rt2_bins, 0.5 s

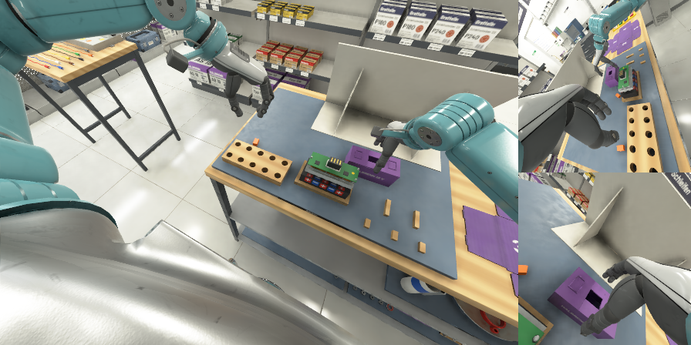R 587 -105 87, 0 0 -100, 100 5 0, 90, tips 15 -6 125, 24 99 126, 7 99 125. L 446 224 209, 0 0 -100, -58 82 0, 32, tips 15 -23 124, 24 -71 126, 7 -71 126. Base. Camera 137 34 477, 50 27 -82, 47 -88 0

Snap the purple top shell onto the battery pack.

0 127 129 117 128 128 128 16 128 128 128 128 128 128 128 128 128 128 128 128 127 128 128 169 128 128 128 128 128 128 128 128 128 128 128 128
